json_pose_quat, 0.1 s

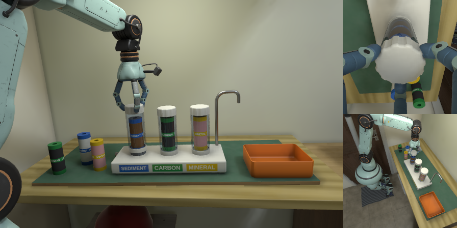R 408 -205 228, 1 1 -100, -79 62 0, 53, tips 0 -34 146, 30 18 146, -30 18 146. Base. Camera -383 -359 385, 97 4 -23, 2 -100 -6
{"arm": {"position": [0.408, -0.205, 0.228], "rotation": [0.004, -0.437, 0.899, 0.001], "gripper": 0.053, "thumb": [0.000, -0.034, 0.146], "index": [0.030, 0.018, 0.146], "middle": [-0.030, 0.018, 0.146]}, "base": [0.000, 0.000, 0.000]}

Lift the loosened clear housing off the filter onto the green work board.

{"arm": {"position": [0.407, -0.205, 0.228], "rotation": [0.004, -0.438, 0.899, 0.001], "gripper": 0.038, "thumb": [0.000, -0.002, 0.130], "index": [-0.009, -0.006, 0.121], "middle": [0.010, -0.005, 0.120]}}
